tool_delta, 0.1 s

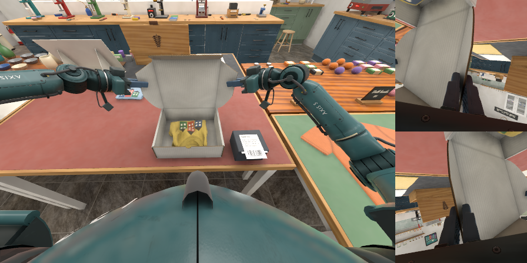R 133 267 491, -68 42 60, -67 -1 -74, 7. L -212 266 484, 65 41 63, -69 -1 72, 7. Base. Head 0 49. Camera 502, 0 75 66, 100 0 0

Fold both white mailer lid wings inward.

R500500500500500500505 L500500500500500500505 B500500500
